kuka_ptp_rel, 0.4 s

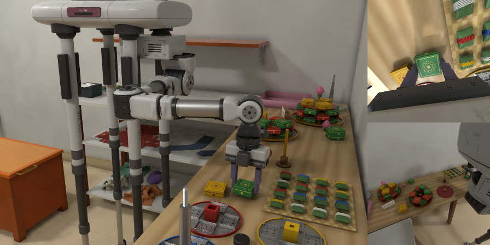R joints 101 89 -87 104 -91 93 -76, 568 -376 32, 0 0 -100, 98 -19 0, 54. Torso joints 563. Base. Camera 654 -1218 479, -29 91 -30, 95 31 1

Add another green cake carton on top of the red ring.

PTP_REL {A1 -0.19, A2 2.67, A3 3.63, A4 11.45, A5 4.21, A6 2.04, A7 11.46}
GRIP(51.8)
SET_torso({t1 -4.3})
